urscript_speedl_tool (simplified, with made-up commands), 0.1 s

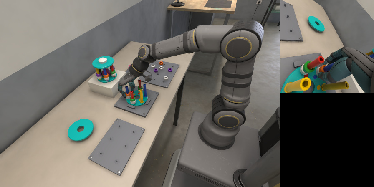R -93 488 524, 0 100 0, -100 0 -9, 20, tips 13 23 105, 18 54 105, 3 55 106. Base. Camera 545, -5 68 73, 100 7 0

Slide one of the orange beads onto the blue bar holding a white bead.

speedl(in_tool([0.005, -0.007, -0.010, 0.00, 0.00, 0.00]), a=5)
rq_move(184)
set_thumb([0.000, -0.014, 0.003])
set_index([0.001, 0.014, 0.002])
set_middle([-0.001, 0.012, 0.003])
set_base([0.000, 0.000, 0.00])
